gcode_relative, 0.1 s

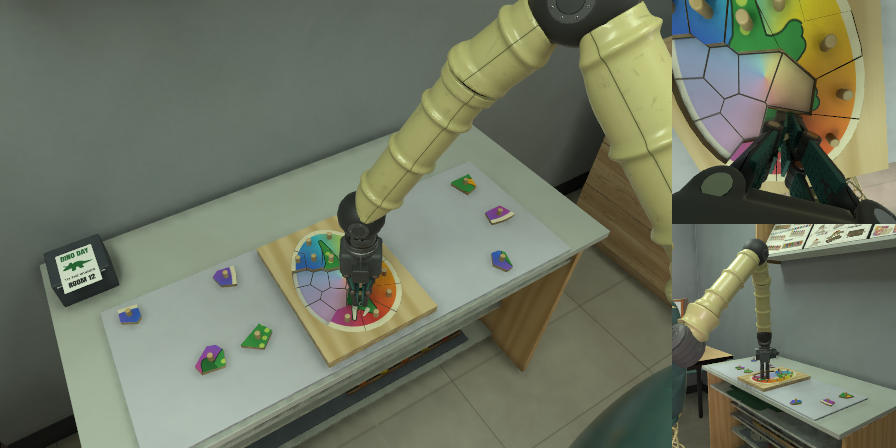R 660 -126 47, 0 -1 -100, -75 -66 0, 5. Camera 215 369 944, 50 -48 -72, -71 -70 -2

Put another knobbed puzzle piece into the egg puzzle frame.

G91 G1 X0.0 Y0.5 Z0.0 A0.0 B0.0 C0.5 S14.3
